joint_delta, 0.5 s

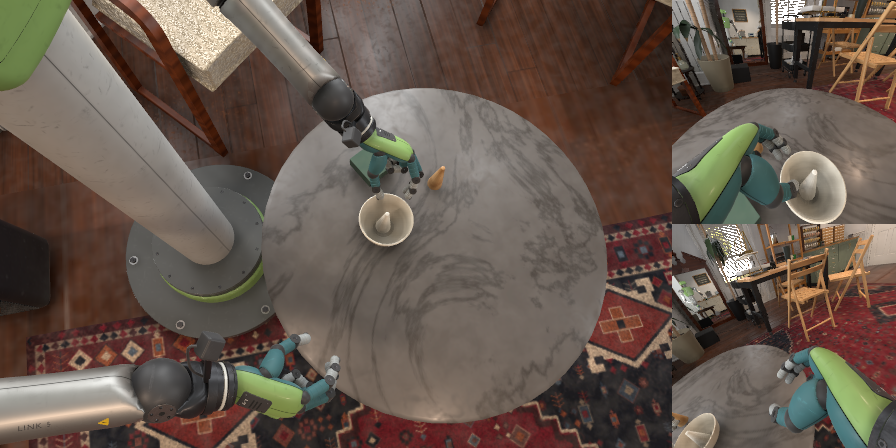R joints -24 33 -16 96 -16 -6 106, 391 -244 234, 39 65 -65, 86 -52 0, 38, tips 15 20 124, 24 73 125, 6 73 125, -10 40 66, -21 39 60. L joints 3 10 -30 58 -18 -7 83, 466 84 97, 19 -56 -81, -94 -33 0, 38, tips 15 -21 124, 24 -73 125, 6 -73 125, -10 -40 66, -22 -40 59. Camera 420 -251 930, -6 28 -96, 98 21 0

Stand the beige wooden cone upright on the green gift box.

R500500500500500499500501t500500500m500500500l500500500 L541540536482509459558501t500500500i500500500m500500500r500500500l500500500
